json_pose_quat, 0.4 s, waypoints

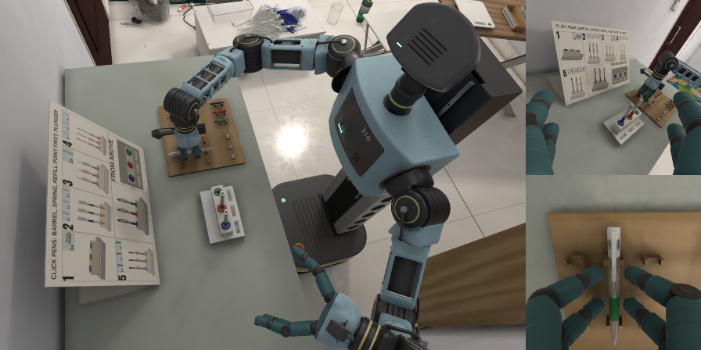R 541 -154 32, 0 0 -100, 0 -100 0, 19, tips 18 -17 131, 19 18 131, -19 18 131, -19 -18 131. L 434 321 306, 61 -73 -30, -66 -68 32, 112, tips 19 66 131, 19 -66 131, -19 -66 131, -19 66 131. Base. Camera 556 362 875, -23 -41 -88, -96 27 12
{"right": {"position": [0.541, -0.154, 0.032], "rotation": [0.000, 1.000, -0.001, 0.000], "gripper": 0.019, "thumb": [0.018, -0.017, 0.131], "index": [0.019, 0.018, 0.131], "middle": [-0.019, 0.018, 0.131], "ring": [-0.019, -0.018, 0.131]}, "left": {"position": [0.434, 0.321, 0.306], "rotation": [0.338, 0.777, -0.213, 0.486], "gripper": 0.112, "thumb": [0.019, 0.066, 0.131], "index": [0.019, -0.066, 0.131], "middle": [-0.019, -0.066, 0.131], "ring": [-0.019, 0.066, 0.131]}, "base": [0.000, 0.000, 0.000]}

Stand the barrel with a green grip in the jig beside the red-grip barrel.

{"right": {"gripper": 0.010, "thumb": [0.018, -0.012, 0.131], "index": [0.019, 0.014, 0.131], "middle": [-0.019, 0.013, 0.131], "ring": [-0.019, -0.013, 0.131]}}
